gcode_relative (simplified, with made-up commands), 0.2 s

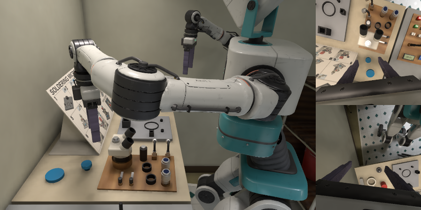R 338 -359 220, 0 0 -100, 0 100 0, 128. L 516 264 153, -1 0 -100, -67 74 1, 76. Base. Camera 143 756 535, 28 -86 -43, -95 -32 3

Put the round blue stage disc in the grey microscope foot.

T2 G91 G1 X36.6 Y35.0 Z-26.5 A0.0 B0.1 C6.2 S75.9
